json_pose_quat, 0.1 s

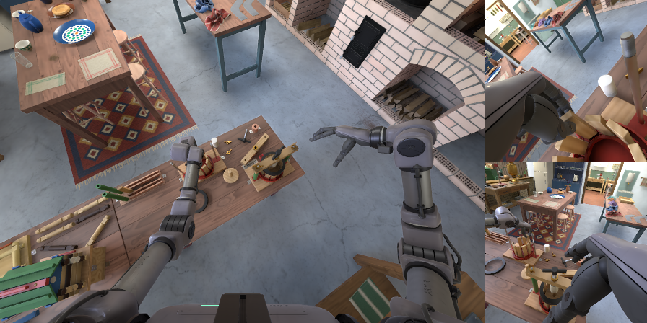R 461 -292 459, -26 42 -87, 86 52 0, 96, tips 15 -12 123, 26 105 124, 5 106 125, -16 106 122, -40 102 103. L 611 269 156, 1 -1 -100, -98 -17 -1, 6, tips 15 -36 124, 21 -57 125, 5 -56 125, -12 -43 56, -28 -40 51. Base. Head 0 69. Camera 216 0 981, 36 0 -93, 0 -100 0
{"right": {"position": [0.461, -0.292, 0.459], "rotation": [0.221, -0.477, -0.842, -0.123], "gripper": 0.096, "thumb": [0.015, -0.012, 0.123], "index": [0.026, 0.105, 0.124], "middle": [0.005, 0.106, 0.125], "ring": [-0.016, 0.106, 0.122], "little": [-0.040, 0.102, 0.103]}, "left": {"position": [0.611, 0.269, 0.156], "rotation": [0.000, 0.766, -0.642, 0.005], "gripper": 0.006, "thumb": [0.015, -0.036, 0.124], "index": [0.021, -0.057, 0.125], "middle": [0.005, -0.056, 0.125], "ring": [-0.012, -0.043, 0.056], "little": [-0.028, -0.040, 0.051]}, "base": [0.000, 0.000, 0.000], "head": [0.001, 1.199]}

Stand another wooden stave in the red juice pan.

{"right": {"position": [0.461, -0.291, 0.459]}, "left": {"position": [0.608, 0.269, 0.154], "rotation": [-0.003, 0.766, -0.642, 0.008], "gripper": 0.000, "thumb": [0.018, -0.055, 0.117], "index": [0.020, -0.047, 0.121], "middle": [0.005, -0.048, 0.121], "little": [-0.027, -0.039, 0.051]}}
